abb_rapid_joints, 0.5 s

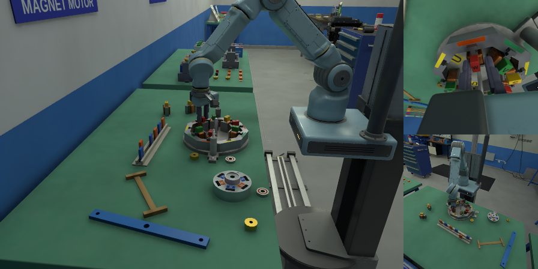R joints -17 41 4 100 -17 46 52, 561 175 68, 1 0 -100, -65 -76 0, 23. Torso joints 542. Base. Camera 447 1223 498, 9 -90 -43, -99 -11 1
MoveAbsJ [-16.6,40.8,4.1,99.6,-16.8,45.9,51.8], vmax, fine, tool0;
g_MoveTo 23.5;
Set_torso [542.0];
Set_base [0.0,0.0,0.0];

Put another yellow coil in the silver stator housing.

MoveAbsJ [-14.0,38.4,4.3,98.3,-17.7,50.3,47.2], vmax, fine, tool0;
g_MoveTo 35.5;
